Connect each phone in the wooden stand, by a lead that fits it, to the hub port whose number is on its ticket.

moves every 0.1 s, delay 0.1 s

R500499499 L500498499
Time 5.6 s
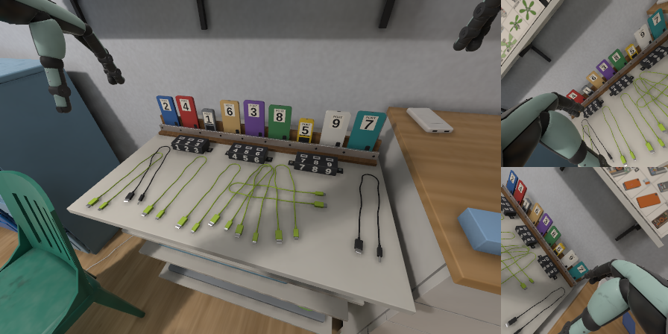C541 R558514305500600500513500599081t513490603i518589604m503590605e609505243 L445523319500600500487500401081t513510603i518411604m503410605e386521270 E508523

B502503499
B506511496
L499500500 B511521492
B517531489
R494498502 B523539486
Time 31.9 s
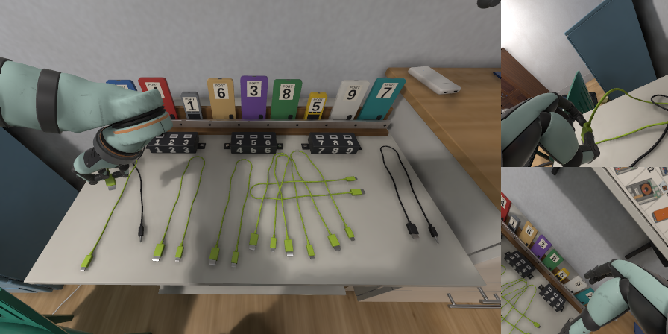C551 R547510314500600500499500600081t513490603i518589604m503590605e606501260 L430584313481597518593511536005t515473590i515449591m506462553e404512277 E500533

L523496541525495502500
L522496540523502501500
L521496540520512501500
L519498541518520502500e514504507
L513504540518522504500e515502506
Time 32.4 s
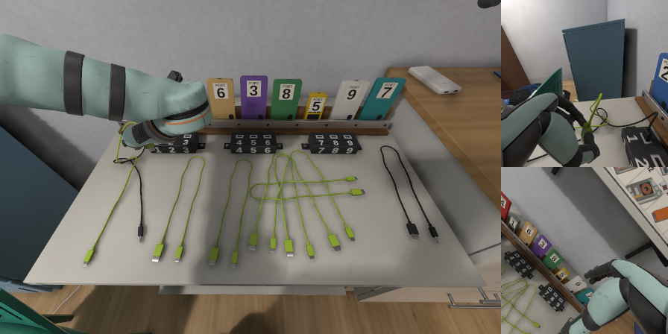C551 R547510314500600500499500600081t513490603i518589604m503590605e606501260 L441582334479582553592498538005t515473590i515449591m506462553e417515285 E500533

L507511538518522506500e515505507
L500519535517520507500e509514508
L495524531515516506500
L493522523510510504500e505522509
L493517515e508515507
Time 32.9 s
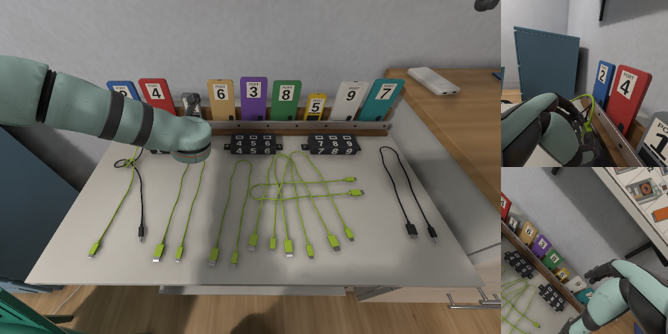C551 R547510314500600500499500600081t513490603i518589604m503590605e606501260 L445589357496559580600502503005t515473590i515449591m506462553e423521290 E500533

L496508507
L499501501
Lt501493498i501508497
Lt501496499i501505498
hold
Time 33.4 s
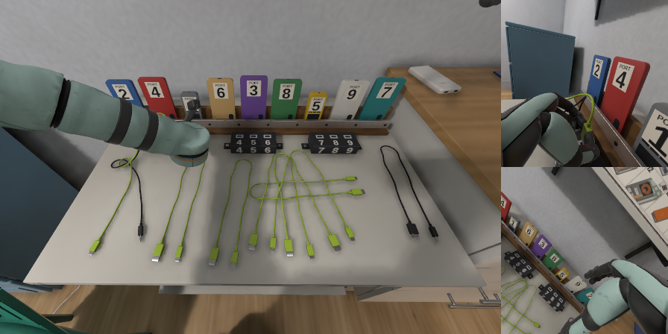C551 R547510313500600500499500600081t513490603i518589604m503590605e606501260 L444594361498557582600504500005t515473590i515449592m506462553e425524291 E500533

hold
L499499499
L498499499
hold
hold
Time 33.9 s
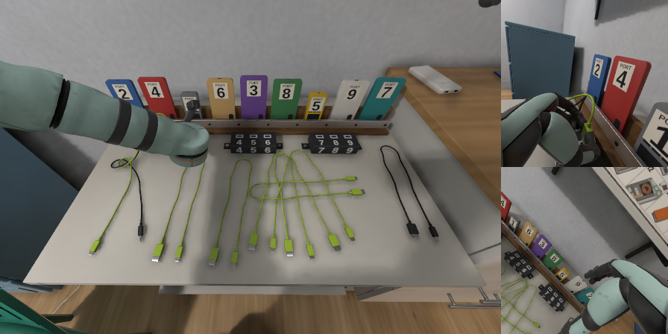C551 R547510314500600500499500600081t513490603i518589604m503590605e606501260 L444594361498557582600504500005t515474591i515449592m506462553e425524291 E500533

hold
L500499499
L500500499
L500501499
L500502499
L500502499
L500502499
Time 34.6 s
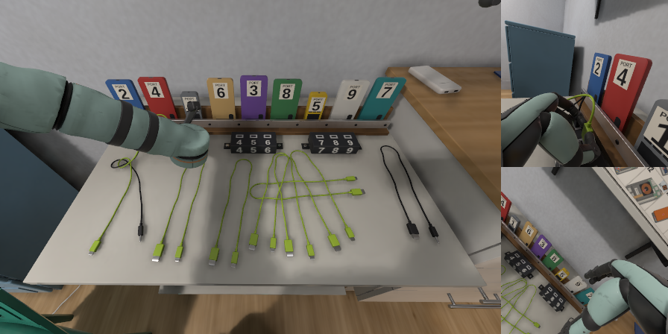C551 R547510314500600500499500600081t513490603i518589604m503590605e606501260 L444595361498557582600504500005t515474591i515449592m506462553e425525291 E500533

L500502499
L499501500t500495498i501505497
Lt500494498i501506497
L499500500t500493497i501507496
Lt500492497i501508496
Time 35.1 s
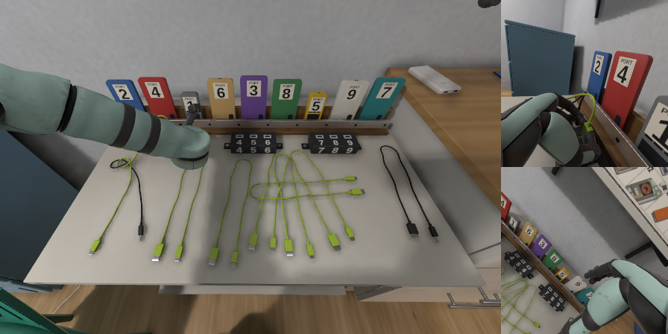C551 R547510314500600500499500600081t513490603i518589604m503590605e606501260 L444596361498557582600504499005t516474590i516449591m506462553e426526292 E500533

Lt500491496i501509495
L499501499501500500500t500488494i502512493
L499503499503500500500t501484492i503515491
L500506499504500500500t501483491i503516490
L500507499
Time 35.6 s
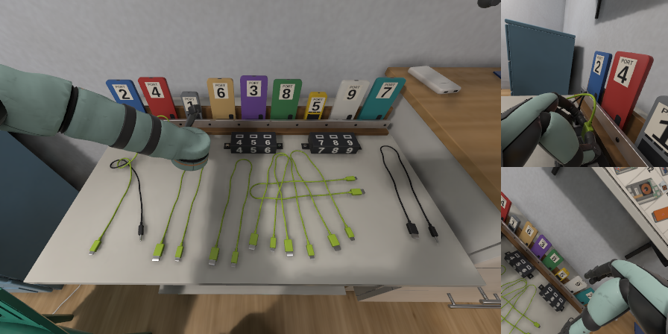C551 R547510314500600500499500600081t513490603i518589604m503590605e606501260 L444596361498556583600504499005t516473590i516449591m506462553e426526292 E500533

hold
L499505500
L499506500
L500505500
L500504500
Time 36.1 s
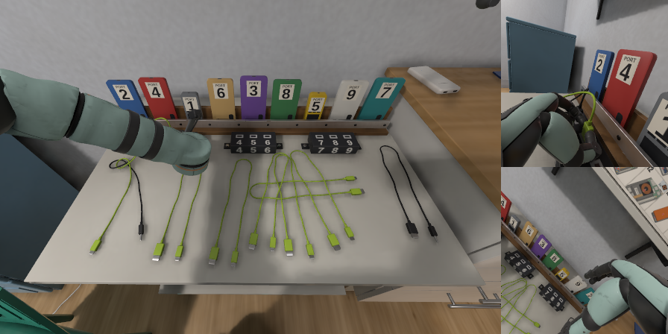C551 R547510314500600500499500600081t513490603i518589604m503590605e605501261 L444598361498553585600504500005t517473590i516449591m506462553e426528293 E500533

hold
L500505500
L500506500
hold
hold
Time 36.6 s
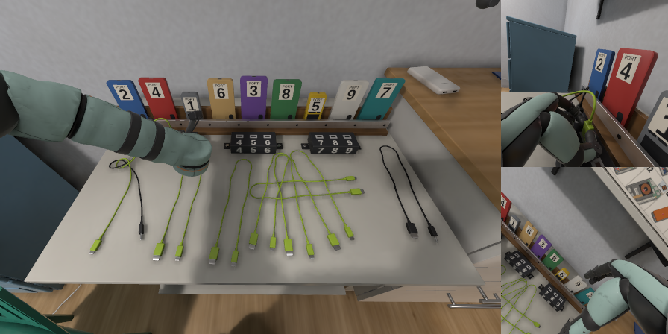C551 R547510314500600500499500600081t513490603i518589604m503590605e605501261 L444599362498553585600504500005t518473590i516449591m506462553e427528293 E500533

hold
L499500500t498491497i501509496
L500500501t499500500i500501500
L500501501t500501500i500499500
L500500498t500502500i500498500
L499496489499500500500t500503501i500497500
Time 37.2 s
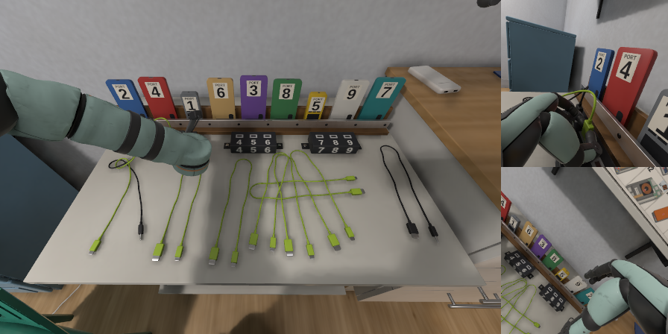C551 R547510314500600500499500600081t513490603i518589604m503590605e605501260 L444599361498553585600504500006t517474590i515449591m506462553e427528293 E500533

L499492478497500500500t500503500i500497500
L500486468489500500500t498505500i499495500m500501504
L501481462480501500500m500501506
L502480461476501501500t497502500i499497500m500501506
L503481462474500501500m500500505
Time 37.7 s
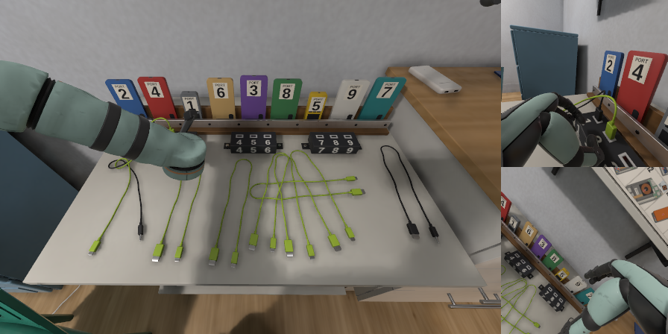C551 R547510313500600500499500600081t513490603i518589604m503590605e606501260 L444595350499563578600504499013t517479590i515444591m506463555e422518288 E500533

L504482462473500500500m500500504
L506482462473501500500
L506483462473501500500
L506486462473501500500
L505493462472501500500
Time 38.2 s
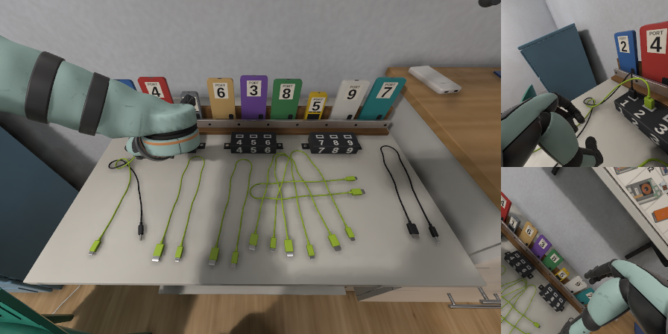C551 R547510314500600500499500600081t513490603i518589604m503590605e606501260 L447587328499592540600503495014t514480590i514442591m506464562e417505280 E500533

L505500463472500500500
L505508463473500499500
L506513462473501499500
L506515462473501499500
L505515463473501499500
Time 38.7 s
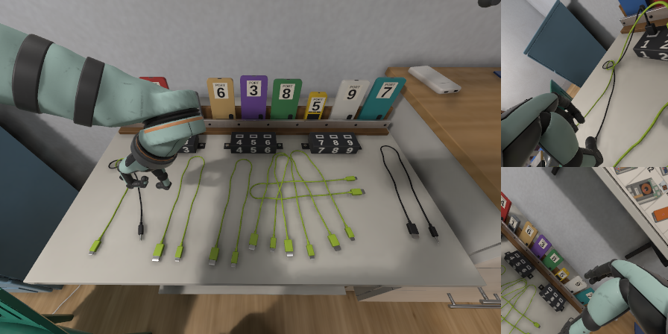C551 R547510314500600500499500600081t513490603i518589604m503590605e606501260 L450588304500599486600499492014t514480590i514442591m506464562e418505280 E500533

L505517465474501499500
L505517468477500499500
L504517475485500499500
L502515482493500499500
L500508490
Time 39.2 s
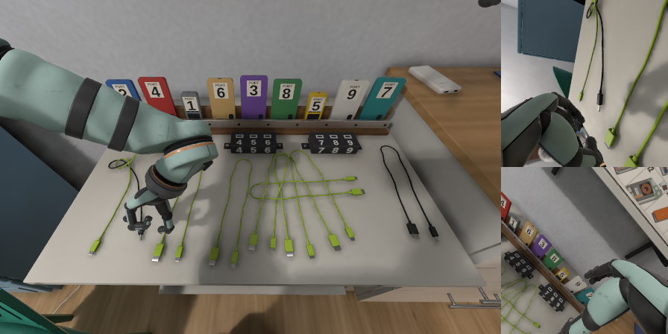C551 R547510314500600500499500600081t513490603i518589604m503590605e605501260 L453596287500586449600495492014t514480590i514442591m506464562e422513286 E500533

L500501496
L500499498
hold
L499501499t500498500i500502500
L499510498499499500500t500497499
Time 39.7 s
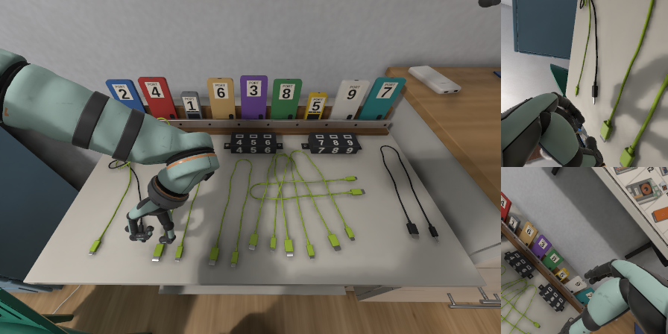C551 R547510314500600500499500600081t513490603i518589604m503590605e606501260 L453600283501584445599494492014t514480590i514442591m506464562e422515287 E500533

L499518497t500499500
L499519498500499500500t500498499i500502499
L499515499t500500501i500500501
L499508499
Li500499501
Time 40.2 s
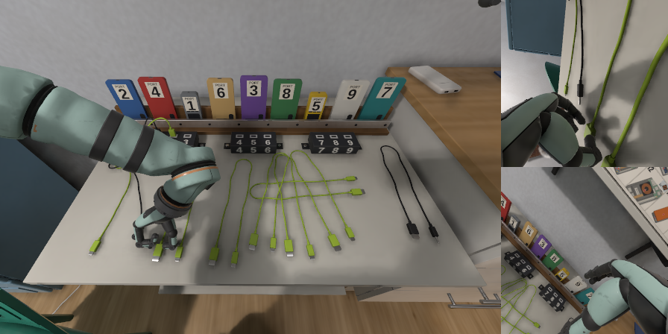C551 R547510314500600500499500600081t513490603i518589604m503590605e606501260 L453608283501583444600494494011t514477590i514444591m506464562e422522289 E500533

Lt500501500
L500500499
Lt500497500i500502501
Lt500495500i500504501
hold
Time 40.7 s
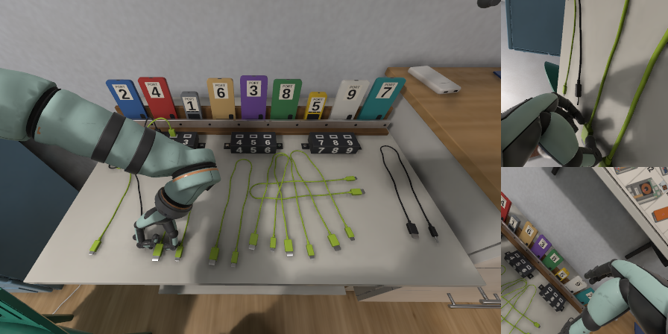C551 R547510314500600500499500600081t513490603i518589604m503590605e605501260 L453609283501583445600494494011t514477591i514444591m506464562e422522290 E500533

Li500505501
Li500505501
Lt500503499i500501500
Lt501498498i501503498m500500499
Lt501493496i501507496m500500497
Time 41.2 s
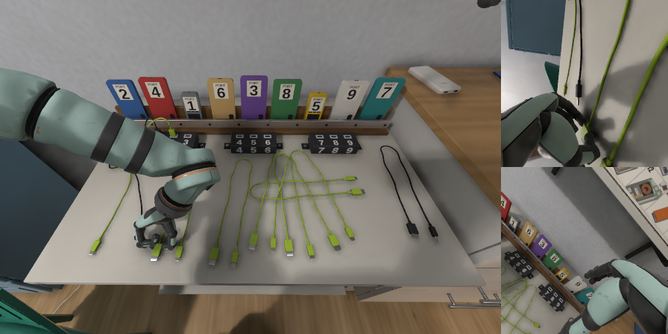C551 R547510314500600500499500600081t513490603i518589604m503590605e606501260 L453608283501583445600494494006t514474591i515448592m506464562e422522290 E500533

L500498499t501491496i502509496
L500487499503501498500m500500497
L499476500507503496500i501508497m500500497
L498471508512506493500t501494497i501507497
L497472517518508490500t501492497i501508497m500500497
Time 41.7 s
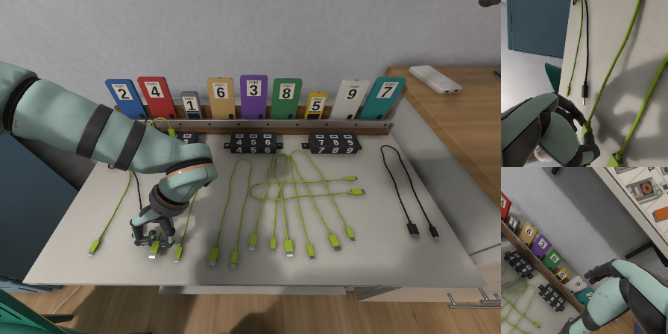C551 R547510314500600500499500600081t513490603i518589604m503590605e605501260 L453605283502585448599492492005t515473590i516449591m506464558e420517287 E500533

L496474524521509489500t500493497i501507497
L496477528522510490500t500495498i501506498m500500498
L496478530522510490500t500497499i501503499m500500498
L496479531522510491500t501496498i501504498m500499498
L496482531523510493500t501494498i501506497
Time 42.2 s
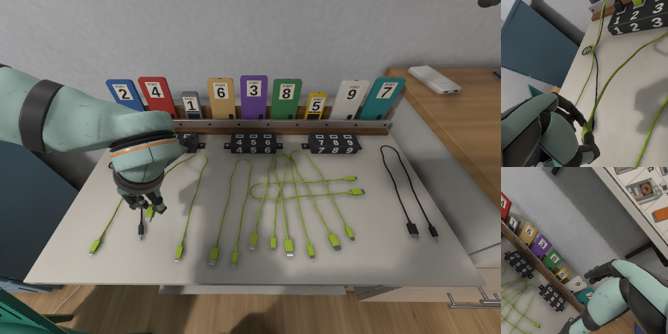C551 R547510314500600500499500600081t513490603i518589604m503590605e606501260 L451591298515597484593480468005t514474590i515449591m506464554e406507275 E500533

L496486532524510494500t501493497i501507496m500499499
L496489534525510494500t501492497
L496492535525510495500t501491496i501508495
L496495535524509497500i502509495
L497496535523505498500t501489495i502510495
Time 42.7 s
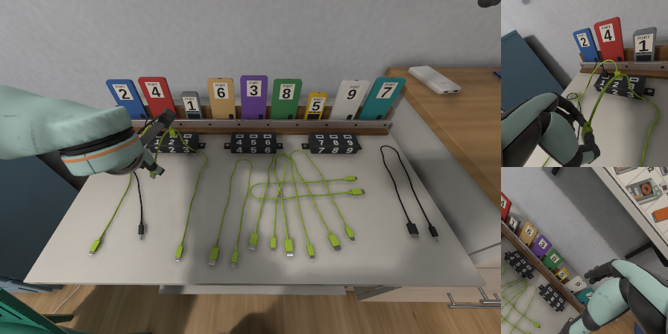C551 R547510314500600500499500600081t513490603i518589604m503590605e606501260 L450584319528593523582490444005t515474590i515449591m506462553e396508268 E500533

L498496536519493499500
L499497536515482500500
L501500535514477500500
L503503534515476498500
L505509532516477497500e542514530
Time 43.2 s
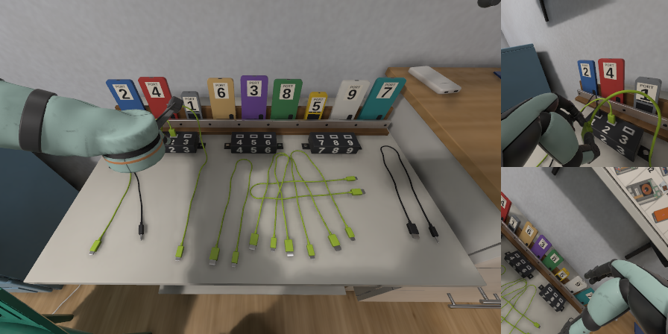C551 R547510314500600500499500600081t513490603i518589604m503590605e606501260 L449582338523582553589505454005t515473590i515449591m506462553e404512277 E500533

L507515530516479496500e549515529
L510520527516482495500e551519525
L511522523514485495500e545525521
L510519517509490497500e531526515
L507515511504496499500e520519509
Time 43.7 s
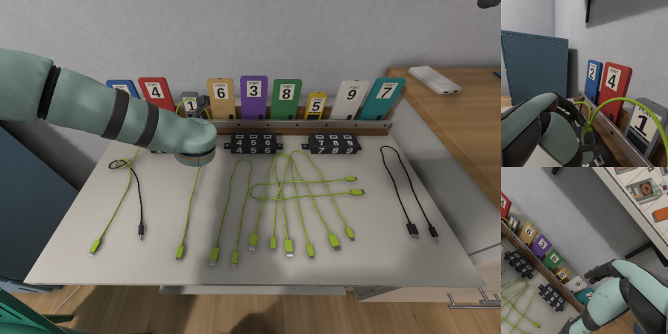C551 R547510314500600500499500600081t513490603i518589604m503590605e605501260 L452590357501560580600505495005t515473590i515449591m506462553e428520290 E500533

L503508505502499500500
Lt501491496i501509495
Lt501494498i501506497
Lt500495498i501505498
hold
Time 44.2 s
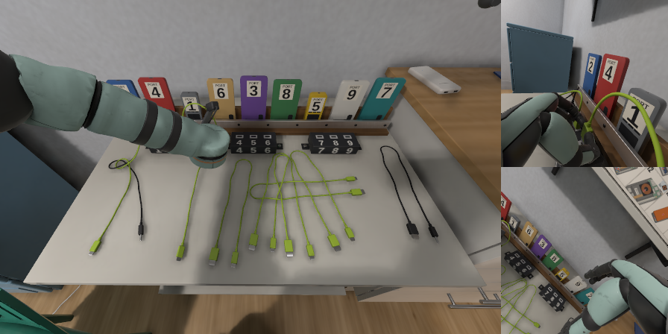C551 R547510314500600500499500600081t513490603i518589604m503590605e606501260 L454594361498556582600504499005t515474590i515449591m506462553e433525293 E500533

L500499500
L500500501501500499500
L499501500
L499502499
L499502499
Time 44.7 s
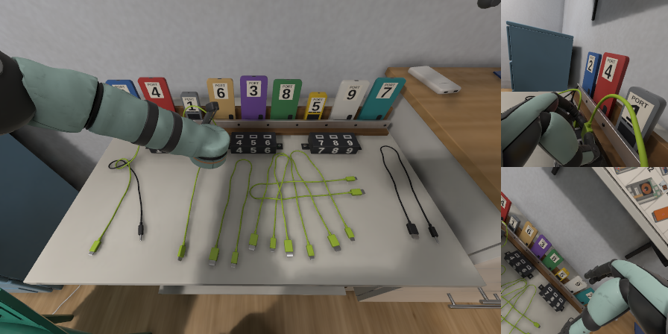C551 R547510314500600500499500600081t513490603i518589604m503590605e606501260 L454595361499556583600504499005t514474590i515449592m506462553e433525293 E500533

L500502499
L500502499
L499502500
Lt501494498i501506497
Lt501493497i501508496
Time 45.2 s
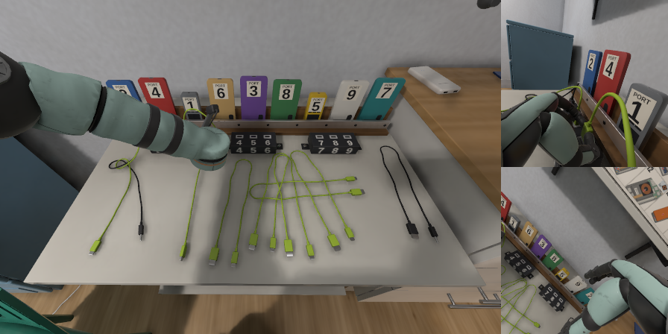C551 R547510314500600500499500600081t513490603i518589604m503590605e605501260 L454596362499556583600504499005t515474590i515449592m506462553e433527293 E500533

Lt501492497
L500500500t501490496i502509495
Lt501489495i502510494
L500501500501500500500t501487494i503513493
L499504499503500500500t501483492i503516491
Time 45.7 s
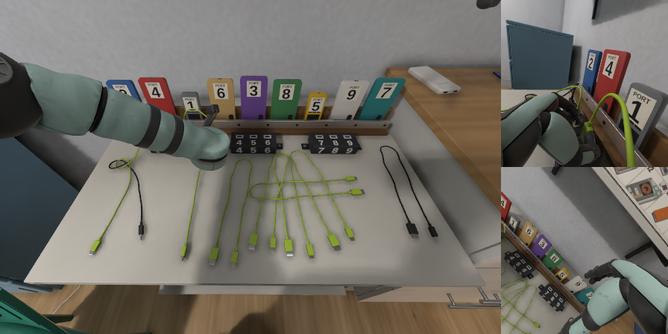C551 R547510314500600500499500600081t513490603i518589604m503590605e606501260 L454597362499556583600504499005t515474590i515449591m506462553e433527293 E500533

L499506498504500500500t502483491i504516490
L499507499
L500507500501500500500
L500506500t500483491
hold
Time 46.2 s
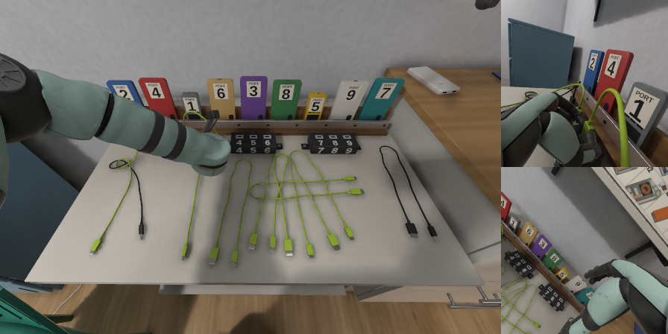C551 R547510314500600500499500600081t513490603i518589604m503590605e605501261 L454598362498552585600504499005t517473590i515449591m506462553e435529294 E500533

L500504500
hold
L500505501
L500506501
hold
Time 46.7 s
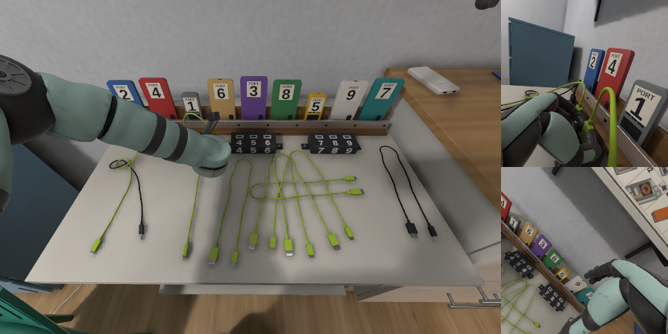C551 R547510314500600500499500600081t513490603i518589604m503590605e605501261 L454599362498552586600504499005t517473590i515449591m506462553e435530295 E500533

L500506501
hold
hold
hold
hold
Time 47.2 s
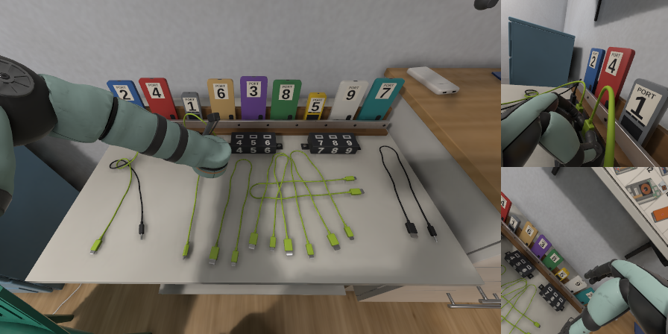C551 R547510314500600500499500600081t513490603i518589604m503590605e605501261 L454599362498551586600504500005t518473590i515449591m506462553e435530295 E500533

hold
hold
hold
hold
hold
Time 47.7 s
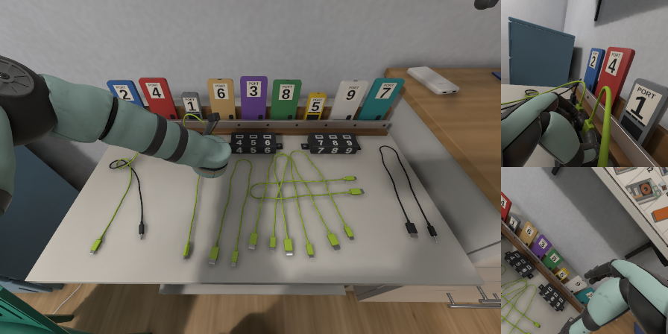C551 R547510314500600500499500600081t513490603i518589604m503590605e605501261 L454599362498551586600504500005t518473590i515449591m506462553e435530295 E500533

hold
hold
hold
hold
hold
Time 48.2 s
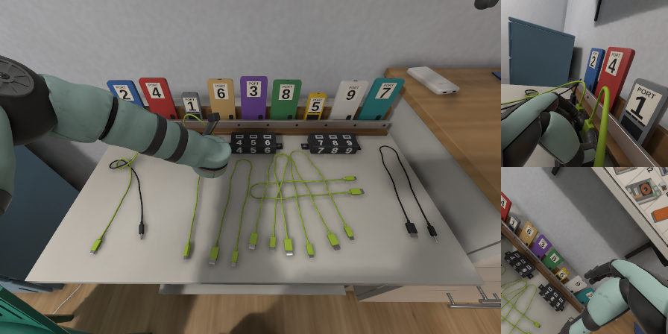C551 R547510314500600500499500600081t513490603i518589604m503590605e605501261 L454599362498551586600504500005t518473590i515449591m506462553e435530295 E500533

hold
hold
hold
hold
hold
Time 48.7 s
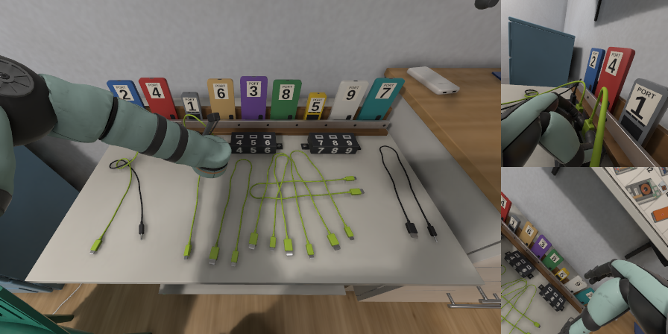C551 R547510314500600500499500600081t513490603i518589604m503590605e605501261 L454599362498551586600504500005t518473590i515449591m506462553e435530295 E500533

hold
hold
hold
hold
hold
